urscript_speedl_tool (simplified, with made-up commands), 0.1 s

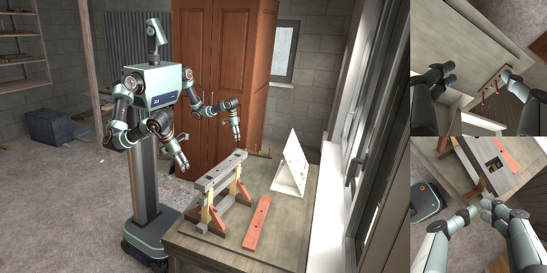R -77 574 986, 41 91 11, 45 -10 -89, 3, tips 0 -11 145, 12 9 146, -12 10 147. L 226 710 1641, 19 98 -1, -13 3 99, 72, tips 0 45 145, 12 -45 147, -12 -44 146. Base. Camera 915, 1 40 92, 100 -3 0

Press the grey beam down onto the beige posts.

right: speedl(in_tool([0.008, 0.002, 0.004, 0.00, 0.00, 0.00]), a=5)
right: rq_move(248)
right: set_thumb([0.000, 0.000, 0.000])
right: set_index([0.000, 0.000, 0.000])
right: set_middle([0.000, 0.000, 0.000])
left: speedl(in_tool([-0.007, 0.001, 0.005, 0.00, 0.00, 0.00]), a=5)
left: rq_move(108)
left: set_thumb([0.000, 0.000, 0.000])
left: set_index([0.000, 0.000, 0.000])
left: set_middle([0.000, 0.000, 0.000])
set_base([0.003, 0.003, 0.01])
